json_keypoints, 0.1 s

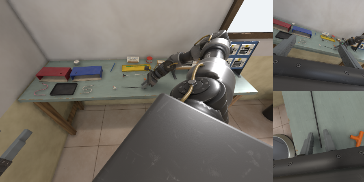R 415 -586 27, 52 33 -79, 53 -84 -1, 26. L 465 52 327, 49 -87 -7, -85 -50 16, 110. Camera 97 -64 649, 39 -54 -75, -81 -59 0
{"right": {"points": [353.4, -625.7, 121.2, 403.3, -566.5, 26.7, 427.6, -605.1, 26.4]}, "left": {"points": [405.3, 156.4, 335.7, 409.4, 20.0, 337.7, 520.0, 84.9, 316.6]}}

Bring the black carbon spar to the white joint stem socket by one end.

{"right": {"points": [353.1, -625.3, 108.0, 403.3, -566.6, 13.4, 427.6, -605.2, 13.3]}, "left": {"points": [405.1, 156.7, 335.7, 409.1, 20.3, 337.9, 519.8, 85.1, 316.8]}}
